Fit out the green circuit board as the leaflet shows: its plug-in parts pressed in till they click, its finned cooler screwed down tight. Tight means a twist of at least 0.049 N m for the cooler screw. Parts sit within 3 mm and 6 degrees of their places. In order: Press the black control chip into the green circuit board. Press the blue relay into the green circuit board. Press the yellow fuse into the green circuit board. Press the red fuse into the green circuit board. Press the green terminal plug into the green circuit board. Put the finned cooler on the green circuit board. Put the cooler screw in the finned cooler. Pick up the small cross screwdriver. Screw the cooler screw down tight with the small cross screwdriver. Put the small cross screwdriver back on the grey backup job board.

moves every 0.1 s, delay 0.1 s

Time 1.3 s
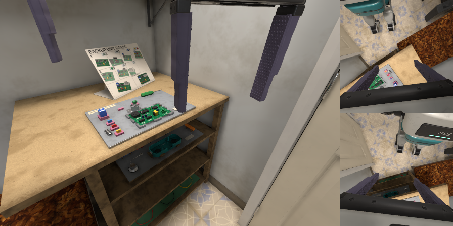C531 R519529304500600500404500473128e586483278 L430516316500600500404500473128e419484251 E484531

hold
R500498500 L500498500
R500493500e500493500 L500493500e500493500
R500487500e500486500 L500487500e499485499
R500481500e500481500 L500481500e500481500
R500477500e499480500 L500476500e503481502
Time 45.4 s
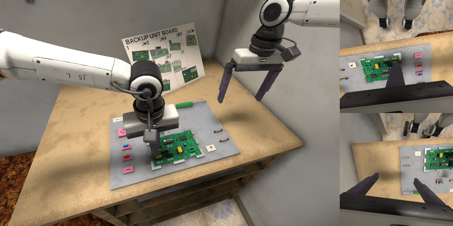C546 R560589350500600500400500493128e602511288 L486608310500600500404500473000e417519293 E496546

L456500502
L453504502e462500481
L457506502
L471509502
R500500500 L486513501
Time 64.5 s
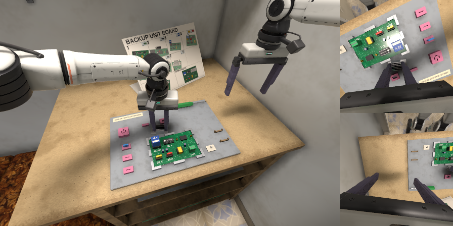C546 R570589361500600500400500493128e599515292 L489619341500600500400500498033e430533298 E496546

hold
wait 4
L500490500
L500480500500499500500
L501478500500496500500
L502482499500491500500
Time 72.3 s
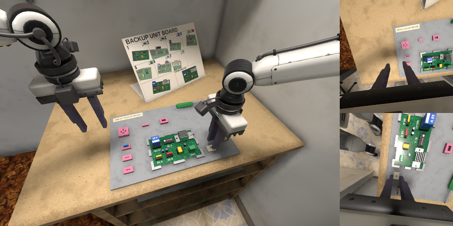C546 R536614321500600500472500596023e598515293 L442589319500600500596500528046e389503269 E496546

hold
R500507500
R500514500
R500515500
R500511500
R500507500
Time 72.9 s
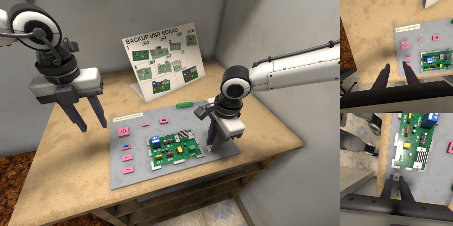C546 R536618321500600500472500596023e597517294 L442589319500600500596500528046e389503269 E496546

R500504499
hold
R500500500
R500500501500500500477
hold
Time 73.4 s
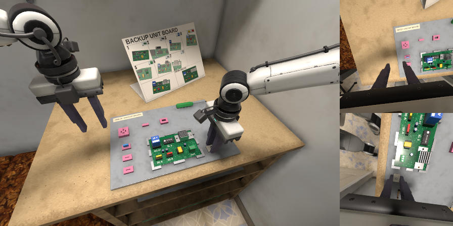C546 R536621321500600500472500596023e597518294 L442589319500600500596500528046e389503269 E496546

hold
hold
hold
hold
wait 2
R500490499
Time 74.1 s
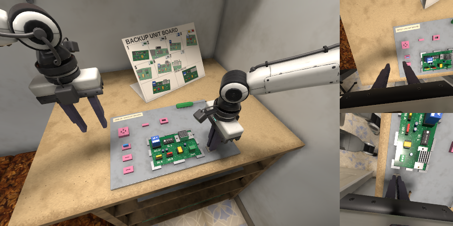C546 R536621321500600500472500596006e597518294 L442589319500600500596500528046e389503269 E496546

R500479500
R498469502
R493466505e497483495
R481477513
R469493521
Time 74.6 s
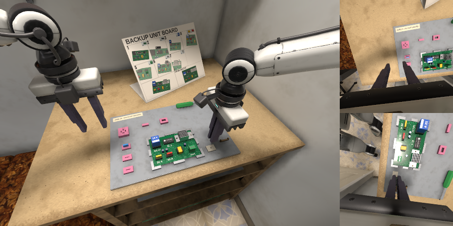C546 R534607323500600500472500596006e598513292 L442589319500600500596500528046e389503269 E496546

R465505525
R468511523
R480516515
R492518506
R499512502
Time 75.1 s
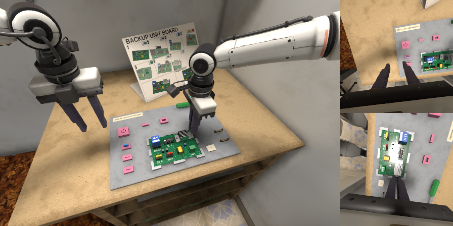C546 R519611333501600499472501596006e581516301 L442589319500600500596500528046e389503269 E496546

R500505500
R500502500
hold
R500501500
hold
hold
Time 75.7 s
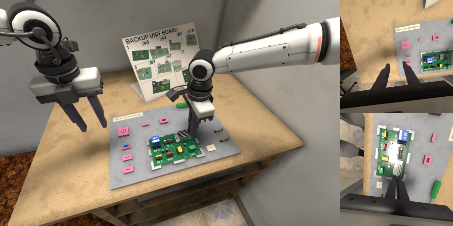C546 R519614333500600500472500596006e581518301 L442589319500600500596500528046e389503269 E496546

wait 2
R500503500
R501505500
R501506500e497499501
R500505500e497499501
R500503500
